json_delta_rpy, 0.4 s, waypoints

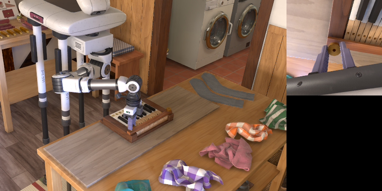R 681 -162 98, 0 0 -100, -41 91 0, 25. Base. Camera 1625 -1131 1043, -58 64 -50, 71 70 7

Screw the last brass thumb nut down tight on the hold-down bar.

{"arm": {"position": {"x": -0.1, "y": 0.1, "z": -4.9}, "rotation": {"roll": 0.0, "pitch": 0.0, "yaw": -0.1}, "grip": 0.19}, "base": {"forward": 0.0, "left": 0.1, "turn_left": 0.0}}
